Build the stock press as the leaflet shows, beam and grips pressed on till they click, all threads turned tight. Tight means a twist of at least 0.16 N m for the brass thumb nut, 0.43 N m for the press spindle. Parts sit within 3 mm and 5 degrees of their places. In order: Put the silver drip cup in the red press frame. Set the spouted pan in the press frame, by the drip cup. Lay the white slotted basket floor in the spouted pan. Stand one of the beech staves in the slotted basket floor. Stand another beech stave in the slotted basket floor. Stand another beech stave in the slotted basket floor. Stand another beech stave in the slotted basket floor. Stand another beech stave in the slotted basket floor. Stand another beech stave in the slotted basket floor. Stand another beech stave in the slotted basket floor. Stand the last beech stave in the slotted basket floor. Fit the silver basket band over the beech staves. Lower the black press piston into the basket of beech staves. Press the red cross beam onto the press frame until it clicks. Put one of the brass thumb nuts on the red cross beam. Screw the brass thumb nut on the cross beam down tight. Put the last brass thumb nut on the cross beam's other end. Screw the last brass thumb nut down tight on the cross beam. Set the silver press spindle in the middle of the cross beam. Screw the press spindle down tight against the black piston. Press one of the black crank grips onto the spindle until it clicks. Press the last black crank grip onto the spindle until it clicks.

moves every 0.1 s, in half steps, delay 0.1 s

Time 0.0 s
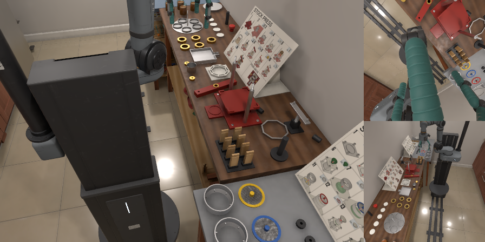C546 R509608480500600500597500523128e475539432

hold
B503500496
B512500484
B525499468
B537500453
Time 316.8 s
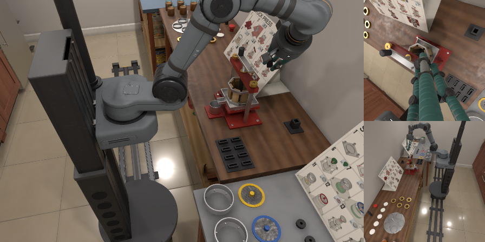C546 R578634452496581558597518482026e524563411

R444512524530504520500
R460518516521502515500
R478520508511500509500
R492514504
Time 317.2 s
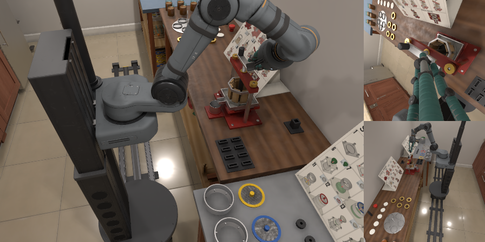C546 R567637457489565575593534485026e523563407

hold
hold
hold
R500504503503500500500
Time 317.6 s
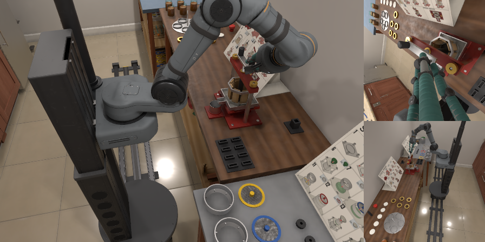C546 R566639457487564576592536485026e524563407

R499506504506500502500
R500508503
R500510500
R500512500
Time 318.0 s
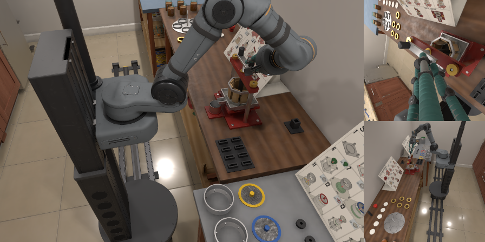C546 R566640458487562577592537486026e526564407

R500512500
R500508500
R500504500
hold
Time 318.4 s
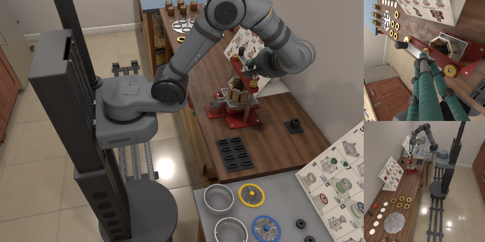C546 R566642458487562577592537486026e527565406

hold
R500504500
R500506500500500500512
R500506500
hold
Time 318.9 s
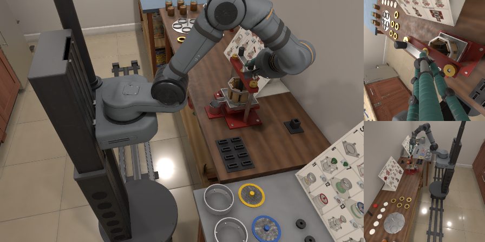C546 R566643458487562577592537486028e527565406

hold
R500500503498500499500
R499500504490500497500
R499500504480500496500
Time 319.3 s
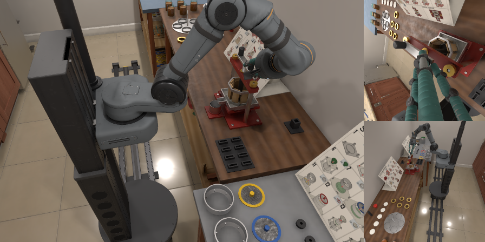C546 R566643458487563577592537486038e527565407

R499498504470500496500
R499498504465500495500
R501498506463500495500
R501498506461500494500
